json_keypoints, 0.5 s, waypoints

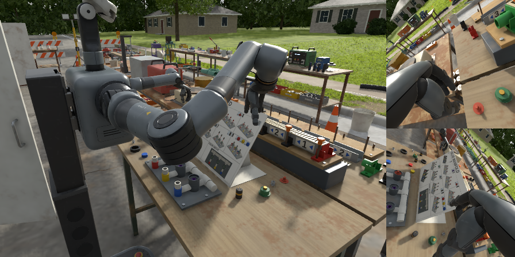R 462 -364 389, 0 0 -100, 58 81 0, 96, tips 17 -13 122, 29 106 123, 6 107 125, -18 107 121. L 711 510 189, 0 -1 -100, -96 -27 0, 24, tips 17 -27 124, 25 -67 124, 6 -67 125, -13 -40 66. Base. Camera -114 -903 665, 49 78 -39, 85 -53 0
{"right": {"points": [462.1, -363.7, 509.4, 428.1, -411.0, 389.5, 496.0, -316.9, 389.3], "thumb": [16.9, -12.8, 121.9], "index": [29.1, 106.0, 123.5], "middle": [5.6, 107.1, 124.6], "ring": [-18.0, 106.9, 121.1]}, "left": {"points": [710.7, 510.7, 309.0, 689.5, 503.7, 189.1, 731.9, 515.6, 188.9], "thumb": [16.7, -26.5, 123.8], "index": [25.4, -67.4, 124.5], "middle": [5.6, -66.7, 124.6], "ring": [-13.1, -40.1, 66.4]}, "base": [0.0, 0.0, 0.000]}

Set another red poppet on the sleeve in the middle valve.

{"right": {"points": [462.0, -363.3, 389.5, 428.0, -410.6, 269.6, 495.9, -316.5, 269.4], "thumb": [16.8, -12.7, 121.9], "index": [29.1, 105.9, 123.5], "middle": [5.6, 107.0, 124.6], "ring": [-18.0, 106.8, 121.1]}, "left": {"points": [718.4, 509.9, 174.1, 697.1, 502.8, 54.1, 739.8, 514.9, 54.0], "thumb": [16.5, -25.7, 123.5], "index": [25.3, -67.4, 124.4], "ring": [-13.3, -40.1, 66.6]}}
